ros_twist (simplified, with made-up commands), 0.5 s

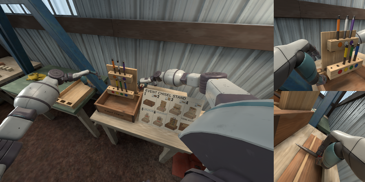R 754 -496 36, 21 16 -96, 74 62 26, 7, tips 22 45 153, 30 72 155, 6 73 155. L 810 -78 259, -30 -56 -77, -53 77 -36, 69, tips 21 -13 153, 30 -102 154, 6 -103 154. Base. Head -32 44. Camera 122 -44 735, 61 -38 -69, -53 -85 0

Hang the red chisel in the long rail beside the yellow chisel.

right_twist: {linear: {x: -0.015, y: -0.005, z: 0.172}, angular: {x: -0.06, y: -0.06, z: 0.14}}
right_gripper: {position: 0.000}
right_thumb: {thumb_x: -0.001, thumb_y: -0.008, thumb_z: 0.003}
right_index: {index_x: 0.001, index_y: 0.005, index_z: 0.002}
right_middle: {middle_x: -0.001, middle_y: 0.004, middle_z: 0.003}
left_twist: {linear: {x: 0.000, y: 0.000, z: 0.000}, angular: {x: 0.00, y: 0.00, z: 0.00}}
left_gripper: {position: 0.069}
left_thumb: {thumb_x: 0.000, thumb_y: 0.000, thumb_z: 0.000}
left_index: {index_x: 0.000, index_y: 0.000, index_z: 0.000}
left_middle: {middle_x: 0.000, middle_y: 0.000, middle_z: 0.000}
cmd_vel: {linear: {x: 0.000, y: 0.000}, angular: {z: 0.000}}
head: {pan: 0.00, tilt: 0.00}
